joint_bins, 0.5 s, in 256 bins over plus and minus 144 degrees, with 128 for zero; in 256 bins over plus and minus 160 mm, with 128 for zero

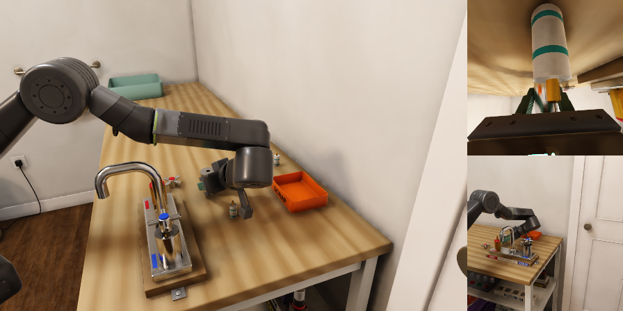R joints 51 70 33 51 106 -117, 553 -412 858, 33 78 -53, -92 39 -1, 42. Torso joints 378. Camera 22 -834 1262, 76 49 -44, 52 -85 -5

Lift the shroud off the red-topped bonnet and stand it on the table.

128 129 127 128 128 128 134 128
